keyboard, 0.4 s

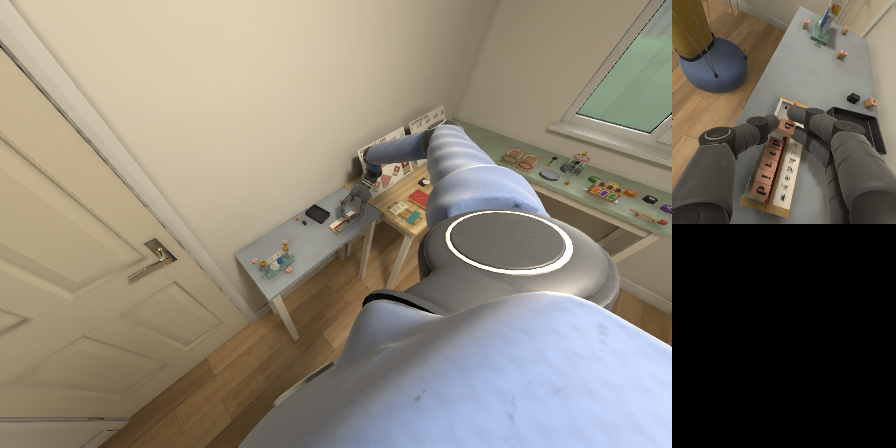R 57 861 800, -51 68 -52, -82 -22 53, 12, tips 0 -18 176, 15 13 176, -15 19 178. Base. Head -43 49. Camera 934, 0 76 65, 100 0 0

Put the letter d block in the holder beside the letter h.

> d1 f2 x12
